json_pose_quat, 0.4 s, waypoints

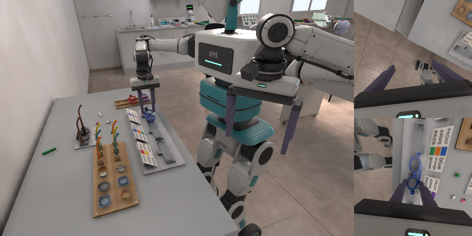R 354 -229 67, -1 0 -100, 97 -25 -1, 44. L 320 370 219, 0 0 -100, 38 -93 0, 128. Base. Camera 719 649 534, -45 -75 -48, -85 53 -3
{"right": {"position": [0.354, -0.229, 0.067], "rotation": [0.002, -0.790, -0.613, 0.003], "gripper": 0.044}, "left": {"position": [0.320, 0.370, 0.219], "rotation": [0.002, -0.981, -0.192, -0.001], "gripper": 0.128}, "base": [0.000, 0.000, 0.000]}

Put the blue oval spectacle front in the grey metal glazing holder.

{"right": {"position": [0.367, -0.160, 0.052], "rotation": [0.003, -0.782, -0.623, 0.003], "gripper": 0.043}, "left": {"rotation": [0.001, -0.981, -0.193, -0.001]}}
